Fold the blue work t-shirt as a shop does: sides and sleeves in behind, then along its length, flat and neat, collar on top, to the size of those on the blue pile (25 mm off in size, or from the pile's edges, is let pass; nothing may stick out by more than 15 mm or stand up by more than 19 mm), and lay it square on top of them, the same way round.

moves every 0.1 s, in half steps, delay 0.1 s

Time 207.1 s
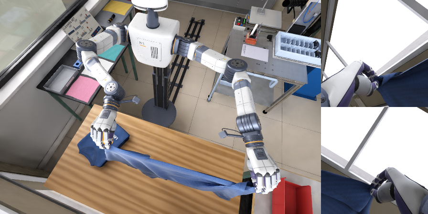C562 R448655291496568427481428434000t517542622i521557626m504557625r488552622l472554609e408649411 L583655254513567427505573568000t516456621i521442625m504443624r488446622l472444609e591657385

R486500460489496498500 L491502467491496497500
R488500465492498499500 L491500471491496497500
R489498471492498499500 L494500477493498497500
R494498477 L495498481495498497500
R493500483496498499500 L496498486496498499500
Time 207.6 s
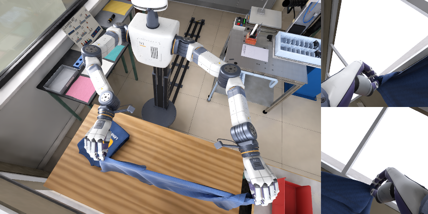C562 R445655282499563422482423438000t517542622i521557626m504557625r488552622l472554609e412653409 L581655247515563424504577564000t516456621i521442625m504443624r488446622l472444609e585658380

R496500488 L494500491
R495500493498500500500 L499500494498498500500
R500498498498500500500
hold
hold
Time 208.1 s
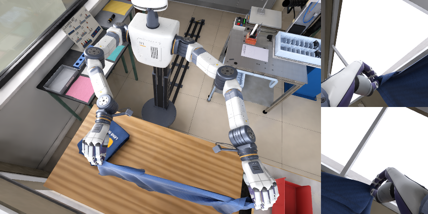C562 R444655279500561421483422440000t517542622i521557626m504557625r488552622l472554609e415654407 L580655244517561423504578562000t516456621i521442625m504443624r488446622l472444609e581658378

hold
hold
hold
hold
hold
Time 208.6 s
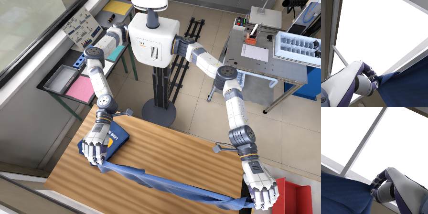C562 R444655279500561421483422440000t517542622i521557626m504557625r488552622l472554609e414655407 L580655244517561423504578562000t516456621i521442625m504443624r488446622l472444609e581658378

hold
hold
hold
hold
hold
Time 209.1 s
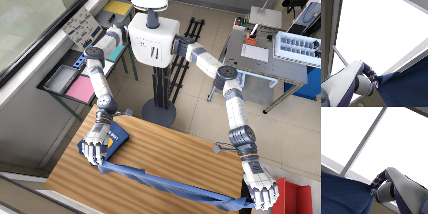C562 R444655279500561421483422440000t517542622i521557626m504557625r488552622l472554609e414654407 L580655244517561423504578562000t516456621i521442625m504443624r488446622l472444609e581658378

hold
hold
hold
hold
hold
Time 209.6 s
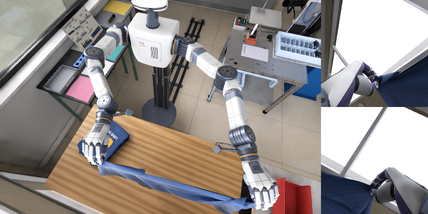C562 R444655279500561421483422440000t517542622i521557626m504557625r488552622l472554609e414654407 L580655244517561423504578562000t516456621i521442625m504443624r488446622l472444609e581658378

hold
hold
hold
hold
hold
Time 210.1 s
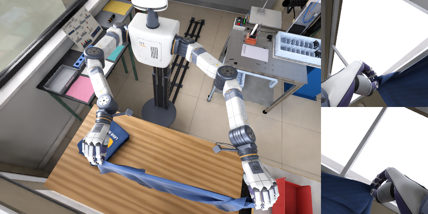C562 R444655279500561421483422440000t517542622i521557626m504557625r488552622l472554609e414654407 L580655244517561423504578562000t516456621i521442625m504443624r488446622l472444609e581658378

hold
hold
R498504500 L500504500
R498518500e500516500 L500518500e500516500
R498536500e500534500 L500536500e500532500
R500550500e498548500 L500552500e502548502
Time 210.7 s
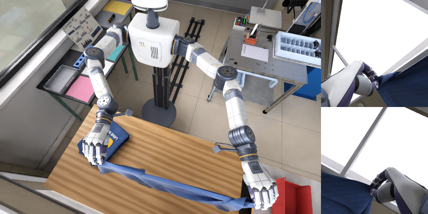C562 R444657279500561421483422440000t517542622i521557626m504557625r488552622l472554609e414656407 L580657244517561423504578562000t516456621i521442625m504443624r488446622l472444609e581660378

R500554500e498550500 L500554500e504550501
R500552500e498548500 L502552500e502550500
R500544500e500544500 L502542500e500546500
R500536502e502540500 L500536502e498540500
R498524502e504532501 L500524502e496530499
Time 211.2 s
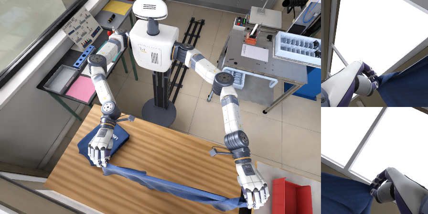C562 R444670279500561421483422440000t517542622i521557626m504557625r488552622l472554609e414668407 L580670244517561423504578562000t516456621i521442625m504443624r488446622l472444609e582672378

hold
hold
hold
R500500502
hold
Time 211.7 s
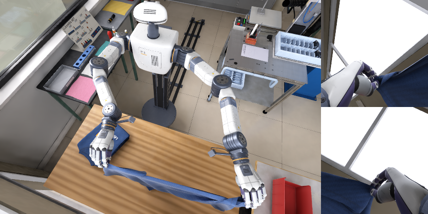C562 R444673279500561421483422440000t517542622i521557626m504557625r488552622l472554609e414672407 L580672244517561423504578562000t516456621i521442625m504443624r488446622l472444609e581676378

hold
hold
hold
R500500500
Re500510498 L500502502
R499502496
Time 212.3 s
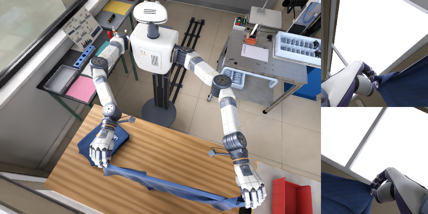C562 R444673279500561421483422440000t517542622i521557626m504557625r488552622l472554609e415672407 L580673244517561423504578562000t516456621i521442625m504443624r488446622l472444609e581676378

R499504494 L502504500
R499504492500498500500 L502504498
R496508490 L502508498500498500500
R496510488500498500500 L502508500
R498510488500496500500 L502510500500498500500
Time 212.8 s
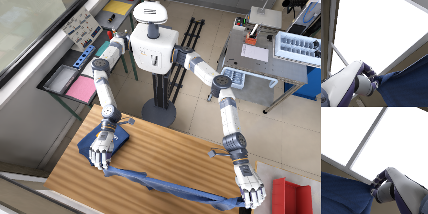C562 R444674277501561421483422440000t517542622i521557626m504557625r488552622l472554609e416674407 L581674244518561423504578562000t516456621i521442625m504443624r488446622l472444609e581676378

R498512488 L504512499
R500514488498496500500 L502516500500498500500
R500518490500496500500 L504518499500496500500
R499520494 L504520497
R502524502 L504524499
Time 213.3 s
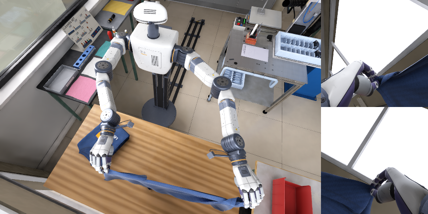C562 R444678274504561421485422439000t517542622i521557626m504557625r488552622l472554609e420677405 L581678244519561423502578563000t516456621i521442625m504443624r488446622l472444609e582679378

R503528506502502502500 L504528501502502502500
R506530511504504501500 L505530503504502501500
R509530517504504501500 L507532503504502501500
R510534523504504501500 L507534505504502501500
R510536527 L507536505504502501500
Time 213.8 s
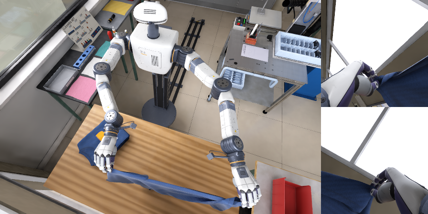C562 R445685276501563423485424437000t517542622i521557626m504557625r488552622l472554609e417680405 L583686244518563425502576564000t516456621i521442625m504443624r488446622l472444609e583682378

R511538529504502499500 L505538507504502501500
R511536531504504501500 L506538509504502501500
R514538534506504501500 L507536509503502504500
R516538536506504501500 L509536509503502504500
R516538536 L508538511504502501500
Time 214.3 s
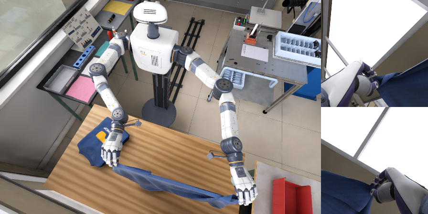C562 R448695284499566425483426435000t517542622i521557626m504557625r488552622l472554609e409683407 L584695246515566426502574567000t516456621i521442625m504443624r488446622l472444609e586686379

R514538536504504501500e483504505 L508538513504502501500
R512536535504504501500e485504504 L506536513504504501500
R514532534504504501500 L508534513504504501500
R513534532506504501500 L508532515504504501500
R513532532508504501500 L509532517507504503500
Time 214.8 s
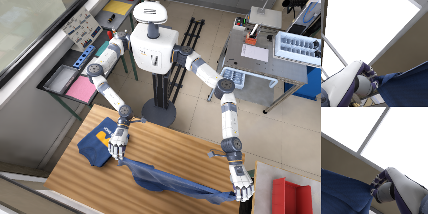C562 R452705293495569427481428433000t517542622i521557626m504557625r488552622l472554609e405686408 L586705249512569429503572570000t516456621i521442625m504443624r488446622l472444609e591689382

R513530532510504500500 L511530520509504503500
R516528534510504500500 L510528525509506503500
R516528536508504501500 L513528532509506503500
R516528536508506501500e498502500 L516528534509506503500e528490526
R514528536508506501500e500498500 L516528536509506503500e529486528
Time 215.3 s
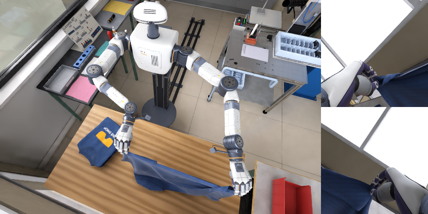C562 R456712302493574433479433429000t517542622i521557626m504557625r488552622l472554609e403688409 L588712255508574433504567574000t516456621i521442625m504443624r488446622l472444609e596689387

R516526538508504501500e500496500 L516528538509506503500
R514526538508504501500 L514528540509506503500
R514526538508506501500 L514528538507506503500
R514528536510506500500 L514528538507506503500
R516528536510504500500 L516528536509506503500
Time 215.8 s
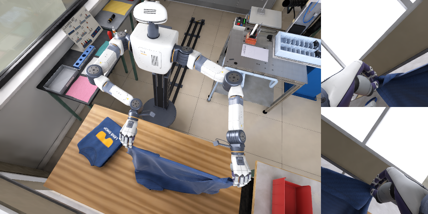C562 R459720312489578439476438425000t516542622i521557626m504557625r488552622l472554609e403688409 L592720265503578438507562578000t516456621i521442625m504443624r488446622l472444609e604687394

R514528536508504501500 L516528536509504503500
R514530536508504501500 L512528535508504501500
R514530536508504501500 L512530535508504501500
R514528534508504499500e508504497 L511528533508504501500e518508523
R514528534508504499500e508502497 L514530534508504501500e518512525
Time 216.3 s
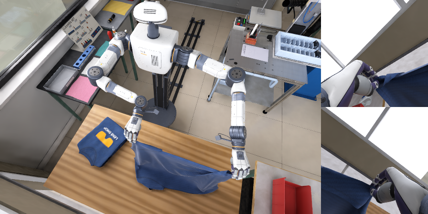C562 R463727321487583445473444422000t516542622i521557626m504557625r488552622l472554609e403691408 L596727274499582443509557582000t516456622i521442625m504444624r488446622l472444609e609686401

R514528534508506501500 L512528535508504501500e520518525
R514528536508504501500 L511528533509504503500e516516526
R514528534508504499500 L514530534509504503500
R512530535510504498500 L511528533508504501500
R512530535510504498500 L512528535508504501500
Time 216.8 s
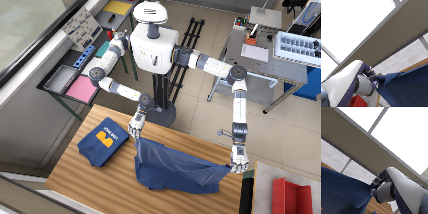C562 R466735330486586451470449419000t516542622i521557626m504557625r488552622l472554609e405693408 L599735283496586449511551585000t516456622i521442625m504444624r488446622l472444609e614690407

R512528535508504499500 L511528533508504501500
R513528532508504501500 L513528532506504501500
R513526530508504501500 L511526529506504501500
R510522527506504501500 L510522527506502501500
R508520523506504499500e506506499 L510520523506502501500
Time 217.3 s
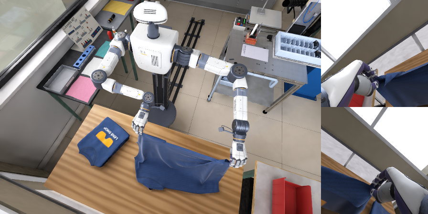C562 R469742339484589458467455417000t516542623i521557626m504557625r488552622l472554609e407698407 L602742291494589455514545588000t516456622i521442625m504444624r488446622l472444609e617692413

R507518521e506506499 L507518521506502501500
R507516519504502499500e504506499 L505516517
R507514517504502499500e504508499 L506514515504502499500
R504510512504502499500e504506499 L506510513
R504508510e502504500 L504508510
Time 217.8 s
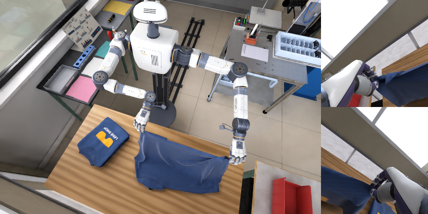C562 R471746344484591462465459416000t516542623i521557626m504557625r488552622l472554609e408700407 L603746296494591459515542590000t516456622i521442625m504444624r488446622l472444609e618693416

R501506506e502504500 L501506508502500502500
R501502504e502502500 L501502504
R500502502e500500500 L502500502
hold
hold
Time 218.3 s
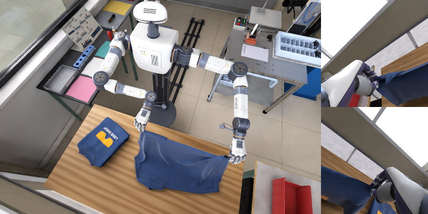C562 R471747345484591462464459416000t516542623i521557626m504557625r488552622l472554609e409700407 L604747297493591460515541590000t516456622i521442625m504444624r488446622l472444609e619693417

hold
R500498500
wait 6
R500502502502502500500 L500500502
R501502504 L501502504
R503504508 L501506506502502500500
R504508514502500500500 L504508510
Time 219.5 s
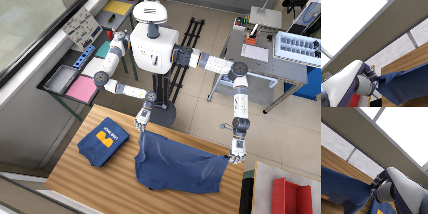C562 R472748345484592463464460416000t516542623i521557626m504557625r488552622l472554609e409700407 L604748297493591460515541590000t516456622i521442625m504444624r488446622l472444609e619693417

R505512517 L504510514504500497500
R503512522504502499500 L505514517504500497500
R506516525504502497500 L505516519504502499500
R509518529506502497500 L506520523506502501500
R509520531506502497500 L506520525506502499500
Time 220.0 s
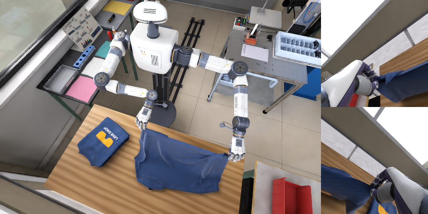C562 R473751350485593466462463415000t516542623i521557626m504557625r488552622l472554609e409703407 L605751302493593463517538591000t516456622i521442625m504444624r488446622l472444609e620693419

R509520533506502497500e504510499 L506522525506500499500
R507522531506502499500e506508499 L506522525506500499500
R509522531506502499500 L506524525506502499500
R509520531506502497500 L508524525506502499500
R509522533506502497500 L508524525506502499500
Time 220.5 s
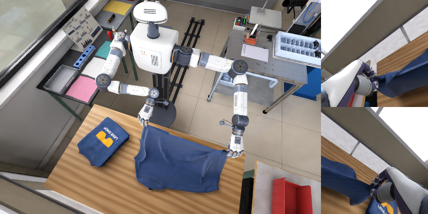C562 R476757359486595471460468414000t516542623i521557626m504557625r488552622l472554609e411706407 L607757308494595468518533593000t516456622i521442625m504444624r488446622l472444609e621695423

R509522533506502497500 L506522525506502499500
R509522533508502497500 L506524527506502499500
R509522533508502499500 L506524527506500499500
R509522531506502499500e508514501 L506524525508500499500
R509522533506502497500e506514501 L506526525508502499500
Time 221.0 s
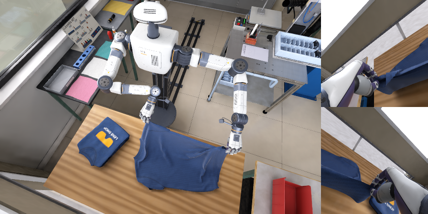C562 R478762367488596476458473413000t516542623i521557626m504557625r488552622l472554609e412712408 L608763315494596473519528594000t516456622i521442625m504444624r488446622l472444609e622695427

R509522531506502497500e507518503 L508526527506502499500
R507522531506502497500e505518503 L508526527506502497500
R507524533506502497500 L506526527508502497500
R509524533508502497500 L506528527508502499500
R509522531508500497500 L508528527506502499500
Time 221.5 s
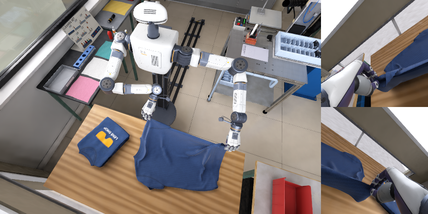C562 R480768375490598481456478413000t516542623i521557626m504557625r488552622l472554609e414716408 L610770322496598479521521595000t516456622i521442625m504444624r488446622l472444609e623696429

R509522531508500497500 L508528527506502499500
R507522531506502497500 L506528527508502499500
R509524533506502497500 L508528527508502499500
R509524533506502497500 L508530527506502499500
R509524531506502497500 L508528525506502499500
